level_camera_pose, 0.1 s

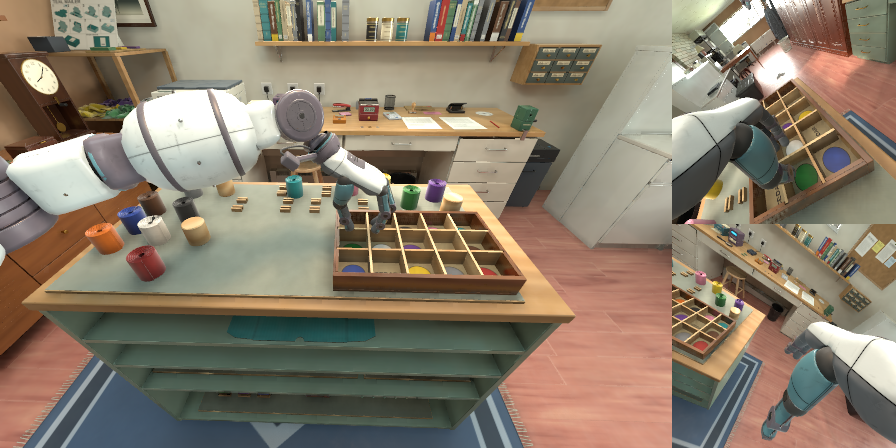R 579 95 210, 0 100 0, 7 0 100, 119, tips 21 -14 152, 30 130 154, 6 130 155. L 59 335 434, 6 100 0, -100 6 6, 36, tips 21 -29 154, 30 -86 155, 6 -86 155. Base. Head 4 38. Camera 431, 0 61 79, 100 0 0
R645524302500600500507500600119t500500500i500500500m500500500 L515584359506600500400506506036t500500500i500500500m500500500 B500500500 E500500

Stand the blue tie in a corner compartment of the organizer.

R644524302500600500507500600119 L501579360506600501400506500056t500511500i500489500m500489500 E499500
